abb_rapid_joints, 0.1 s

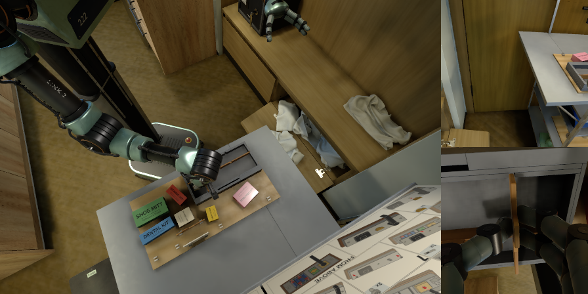R joints 15 10 80 11 -105 135, 463 -295 61, -16 4 -99, -71 -69 9, 0, tips 0 -8 145, 12 8 146, -12 8 146. L joints 21 28 67 103 -67 8, 636 269 257, 55 -81 -20, -82 -57 6, 126, tips 0 75 145, 12 -74 147, -12 -74 147. Torso joints 890. Base. Camera 602 -469 830, -14 38 -91, 96 26 -4
T_ROB_R: MoveAbsJ [15.2,9.5,80.2,11.3,-104.9,134.9], vmax, fine, tool0;
T_ROB_R: g_MoveTo 0.0;
T_ROB_R: Set_thumb [0.0,-8.0,144.8];
T_ROB_R: Set_index [11.5,7.7,146.2];
T_ROB_R: Set_middle [-11.5,7.6,146.2];
T_ROB_L: MoveAbsJ [20.6,27.9,66.7,103.3,-67.2,8.3], vmax, fine, tool0;
T_ROB_L: g_MoveTo 126.1;
T_ROB_L: Set_thumb [0.0,75.1,145.4];
T_ROB_L: Set_index [11.5,-74.1,146.5];
T_ROB_L: Set_middle [-11.5,-74.1,146.5];
Set_torso [890.0];
Set_base [0.0,0.0,0.0];

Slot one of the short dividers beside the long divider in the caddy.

T_ROB_R: MoveAbsJ [15.7,9.7,78.7,12.1,-104.8,134.7], vmax, fine, tool0;
T_ROB_R: Set_thumb [0.0,7.2,136.9];
T_ROB_R: Set_index [11.5,-4.2,140.9];
T_ROB_R: Set_middle [-11.5,-3.9,140.9];
Set_base [0.2,0.1,0.0];
